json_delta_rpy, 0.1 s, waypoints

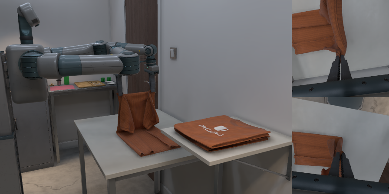R 550 -28 1075, 7 5 -100, 0 100 5, 7. L 772 -30 1074, 7 4 -100, 0 100 4, 5. Base. Camera 53 -1518 1411, 40 89 -23, 91 -41 -1

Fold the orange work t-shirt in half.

{"right": {"position": {"x": 0.0, "y": -8.3, "z": -0.2}, "rotation": {"roll": 0.5, "pitch": 0.3, "yaw": 0.0}}, "left": {"position": {"x": -0.8, "y": -8.8, "z": -0.4}, "rotation": {"roll": 0.6, "pitch": 0.4, "yaw": 0.1}, "grip": 0.00}, "base": {"forward": 0.0, "left": -0.8, "turn_left": -0.1}}
